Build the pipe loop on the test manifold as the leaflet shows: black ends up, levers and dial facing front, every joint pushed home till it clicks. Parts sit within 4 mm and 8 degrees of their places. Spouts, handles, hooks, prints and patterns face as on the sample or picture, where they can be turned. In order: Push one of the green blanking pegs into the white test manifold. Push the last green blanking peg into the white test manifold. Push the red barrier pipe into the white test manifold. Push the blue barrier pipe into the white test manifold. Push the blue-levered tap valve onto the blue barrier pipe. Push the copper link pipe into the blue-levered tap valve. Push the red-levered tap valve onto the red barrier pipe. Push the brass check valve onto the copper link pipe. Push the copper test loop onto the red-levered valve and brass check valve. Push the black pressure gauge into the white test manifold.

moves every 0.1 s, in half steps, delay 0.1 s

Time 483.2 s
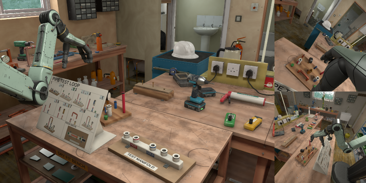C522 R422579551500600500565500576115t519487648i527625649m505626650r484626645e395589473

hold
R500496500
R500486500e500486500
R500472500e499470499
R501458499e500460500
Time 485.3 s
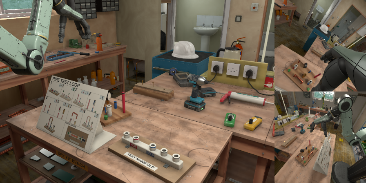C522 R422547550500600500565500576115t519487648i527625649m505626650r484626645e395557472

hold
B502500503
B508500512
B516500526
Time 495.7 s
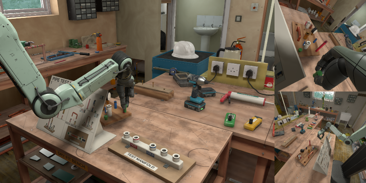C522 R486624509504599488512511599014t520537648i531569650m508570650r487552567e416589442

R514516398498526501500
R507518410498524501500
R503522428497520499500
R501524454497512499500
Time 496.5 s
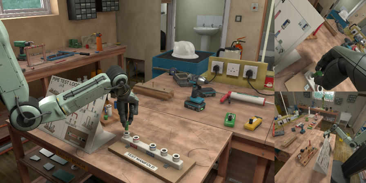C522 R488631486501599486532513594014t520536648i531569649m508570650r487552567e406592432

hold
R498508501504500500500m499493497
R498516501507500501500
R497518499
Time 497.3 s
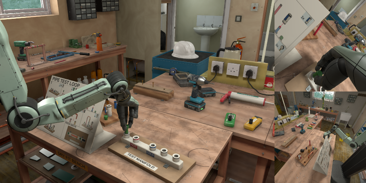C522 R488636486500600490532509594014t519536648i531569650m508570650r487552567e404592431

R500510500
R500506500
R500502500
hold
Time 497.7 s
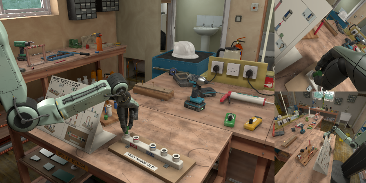C522 R488638486500600490532509594014t519536648i531569650m508570650r487552567e404592431

hold
R500508500t502517495i498492497m500490495
R500516500t502519495i498491497
R500520500t502520494i498490497m499488495
R500518500
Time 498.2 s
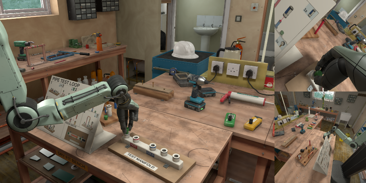C522 R488641486500600490532509594013t520537648i531569650m508570649r487552567e403592431

R500512500
R497512499t502524493i498489496m499488495
R500514500t502527491i498488495m500487493
R500518500t503529490i497487495m500485493
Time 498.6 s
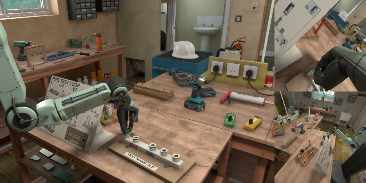C522 R488641486501600490532509594013t519536648i531568650m507569649r487552567e403592431

hold
Rt503530489m499487494
hold
hold
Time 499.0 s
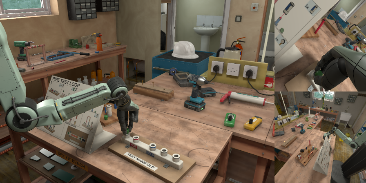C522 R488641486501600490532509594013t519536648i530567649m509569649r487552567e403592431

R499522498t504537485i497483493m498483492
R499526498t505538484m498482491
R499530498t505539483i497483492
R499532498
R497532499
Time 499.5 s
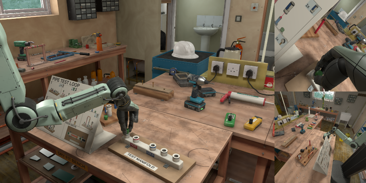C522 R488642486502600491533508594012t520536648i531566649m508568649r487552567e403592431

hold
R499530498
hold
R499526498
R499512498
R499498498
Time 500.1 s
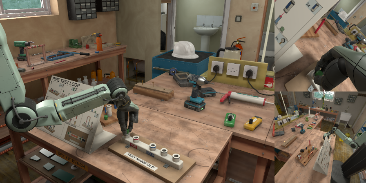C522 R488642487502600491533508594012t520536648i532565648m508568648r487552567e403592431

R499496498
R497496499
Rt504536486i496486494m498485493
Rt504539484i495484493m498482491
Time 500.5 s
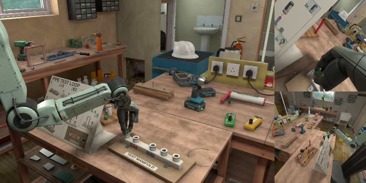C522 R488641486501600490532509594012t520536648i532566649m509568649r487552567e403593431

Rt503529490i496487495m499486494
R500504500t501510497i500495498m500495498
R500508500t501500500i502499500m501500500
R499506498t501500500i501500500m501501500
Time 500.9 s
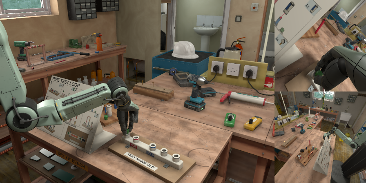C522 R488642486501600491532509594014t520535648i532567649m508568649r487552567e403592431

R499502498t500500499i500501500
R499500498t500500499i500501499m500501500
R499498498t500498499i500503499m500503500
Rt500495500i500510500m500510500r500498503
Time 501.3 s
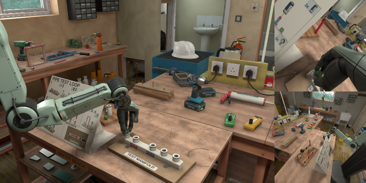C522 R488641486501600490532509594018t520533648i532569649m508571649r487552567e403592431

Rt500493501i500515501m500515501r500497507
Rt500493501i499514501m500514501r500497508
Rt500497501i499508501m500507501r500498507
Rm500501500r500500505
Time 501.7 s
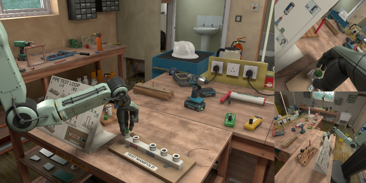C522 R488641486501600490532509594039t520526649i532584650m508586650r487549575e403592431

R498498501r500500504
R498486501t500499500i500502500m500501500
R499474503500498500500
R497468508500492500500
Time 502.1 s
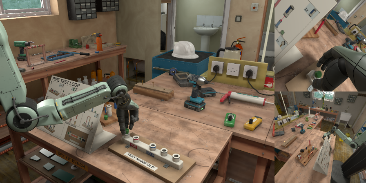C522 R488639486501600490532509594041t520526649i531586650m508586650r487548579e403592431

R496468514503484501500
R492478523503474501500
R489488531501466502500
R488494533502464504500
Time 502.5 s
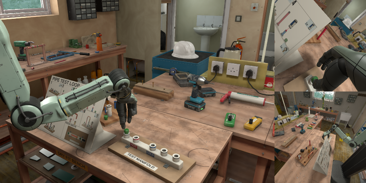C522 R486633490502600492517508598043t520525649i531587650m508587650r487548579e406592432

R485498533504464503500
R485500533504464503500
R487500532504464503500
R485500533504464503500
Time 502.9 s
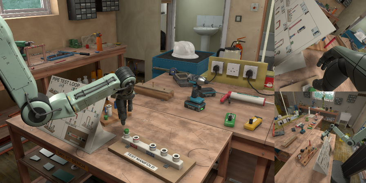C522 R483633498502600494488506599043t520525649i531587650m508587650r487548580e413590436

R485502533502464504500
R485502533502464504500
R485502533504464503500
R485502531504464503500
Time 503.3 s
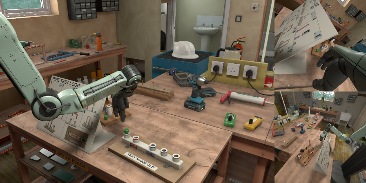C522 R480633505502600497461504592043t520525649i531587650m508587650r487548580e420588441

R483502532504464503500
R483502532504464503500
R483504532504464503500
R483504532503464501500
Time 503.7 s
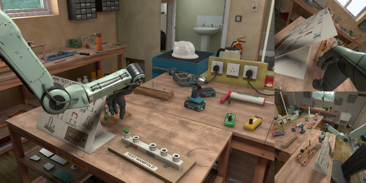C522 R476634512501600499436501577043t520525649i531587650m508587650r487548580e426584447

R481504533501464497500
R481504533503464496500
R480504531503464496500
R480504531502464495500
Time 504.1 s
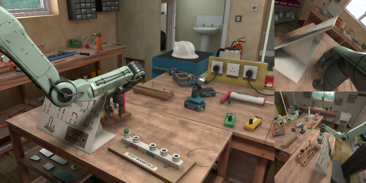C522 R472635521503600502415501553043t520525649i531587650m508587650r487548580e430580456

R480506531502464495500
R478506532502464495500
R478504532503464496500
R477506530503464496500
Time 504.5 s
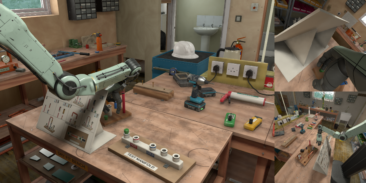C522 R467636528506600504404504527043t520525649i531587650m508587650r487548580e431576464

R477506530502464495500
R477508530502464495500
R477508530502464495500
R477512530502464495500
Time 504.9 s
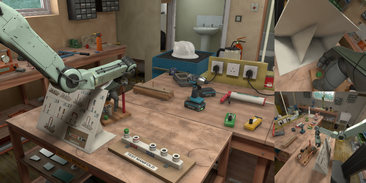C522 R462638535508599508400508499043t520525649i531587650m508587650r487548580e431572472

R477512530503466496500
R479514525503470496500
R483516520503476496500
R489522513501484497500
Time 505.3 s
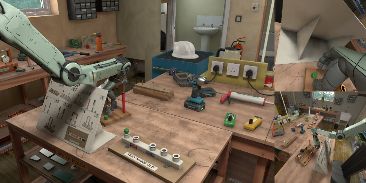C522 R458641540509599511403511478043t520525649i531587650m508587650r487548580e430570477

R494522505499492498500
R496514502
hold
hold
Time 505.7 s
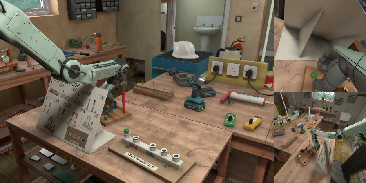C522 R457645542509599511405512472043t520525649i531587650m508587650r487548580e430568480

hold
R502516499t500503500i500498500m500498500
R502532499t500506500i500495500m500495500
R502532499503500501500t500506500m500495500
R500522500t500505500i500495500m500495500
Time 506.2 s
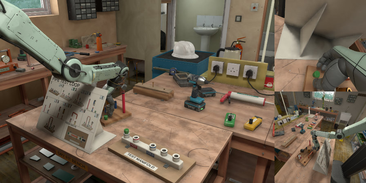C522 R457649541509599511405512472036t520529649i531584650m508584650r487548580e430567481

R500510500t500505500i500495500m500495500
R500502500t500505500i500495500m500495500
Rt500505500i500495500m500495500
Rt500505500i500495500m500495500
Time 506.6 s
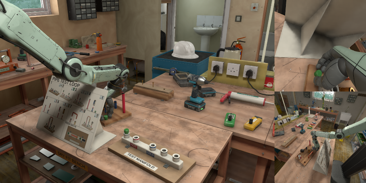C522 R457651541509599512405512472022t520536649i531578650m508577650r487548580e431566481

Rt500505500i500494500m500495500
Rt500505500i499494500m500495500
Rt500501500i499499500m500499500
Rt500509497i499497498m499497498r500500499
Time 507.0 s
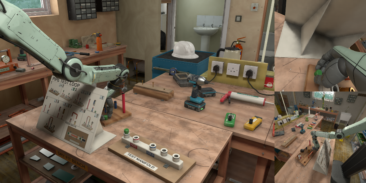C522 R457651541509599512405512472016t520538650i531573651m508573651r487548580e431566481

Rt501516495i499494498m499494497r500500496
Rt502521493i499491497m499491496
Rt502519494r500500496
Ri498489497m500490496r500500497
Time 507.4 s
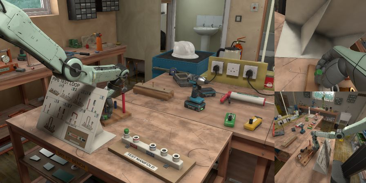C522 R457652541509599512405512472014t520541648i531574650m508573650r487548576e431566481

R500498500r500500497
R500486500r500501497
R502472499
R508462494498506501500r500501497
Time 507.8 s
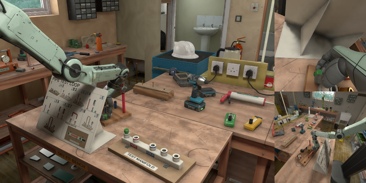C522 R457648541509599513405512473014t520540649i531573650m508573650r487549572e430567480

R519458485498514501500
R534464475499524503500r500501497
R546474467498532505500
R551482464498536505500
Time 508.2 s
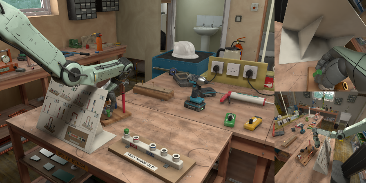C522 R463641537509599511402511486014t520540649i531573650m508573650r487550569e431569476

R550486462498536505500r500502499
R548486459498536505500
R547488460497536504500
R547488460497536504500
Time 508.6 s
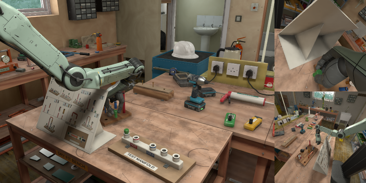C522 R475637527507600506402506518013t520540649i531573650m508573650r487552568e437572467

R547488457498536505500
R547490457498536505500
R545492456497536504500
R545490456497536504500
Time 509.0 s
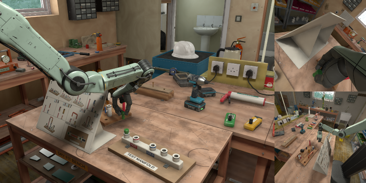C522 R485635517505600503411503545013t520540649i531573650m508573650r487552568e441573459

R544490454497536504500
R543490453499536503500
R542490451499536503500
R542492451497536504500
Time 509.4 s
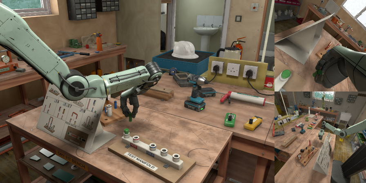C522 R495633507502600501427501568013t520540649i531573650m508573650r487552568e443575451

R540492452497534504500
R538492453497534499500
R536492449496536497500
R536492447495536496500
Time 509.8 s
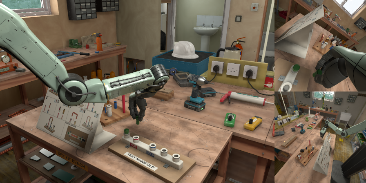C522 R504631495501600499448502585013t520540649i531573650m508573650r487552568e443577444

R536490447495536496500
R534492448495536496500
R534494448497536495500
R533494447495536496500
